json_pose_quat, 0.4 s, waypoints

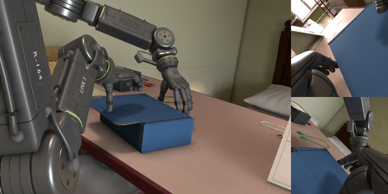R 432 12 904, 40 13 -91, 87 28 42, 81, tips 12 -10 103, 18 88 105, 3 90 105, -10 90 102, -23 87 86. L 593 -5 860, 0 0 -100, 8 100 0, 81, tips 13 11 103, 17 -89 104, 4 -89 106, -11 -90 102, -24 -88 86. Base. Camera -1 -614 1124, 61 74 -27, 79 -61 10
{"right": {"position": [0.432, 0.012, 0.904], "rotation": [0.125, 0.575, 0.790, 0.172], "gripper": 0.081, "thumb": [0.012, -0.010, 0.103], "index": [0.018, 0.088, 0.105], "middle": [0.003, 0.090, 0.105], "ring": [-0.010, 0.090, 0.102], "little": [-0.023, 0.087, 0.086]}, "left": {"position": [0.593, -0.005, 0.860], "rotation": [0.001, 0.041, 0.999, 0.002], "gripper": 0.081, "thumb": [0.013, 0.011, 0.103], "index": [0.017, -0.089, 0.104], "middle": [0.004, -0.089, 0.106], "ring": [-0.011, -0.090, 0.102], "little": [-0.024, -0.088, 0.086]}, "base": [0.000, 0.000, 0.000]}

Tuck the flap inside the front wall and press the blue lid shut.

{"right": {"position": [0.441, 0.010, 0.874], "rotation": [0.173, 0.563, 0.772, 0.239], "gripper": 0.080, "thumb": [0.014, -0.012, 0.102], "index": [0.018, 0.089, 0.104], "ring": [-0.010, 0.089, 0.102], "little": [-0.023, 0.088, 0.085]}, "left": {"position": [0.590, -0.005, 0.861], "rotation": [0.000, 0.042, 0.999, 0.001], "thumb": [0.012, 0.011, 0.103], "index": [0.018, -0.089, 0.104], "middle": [0.004, -0.089, 0.105]}}
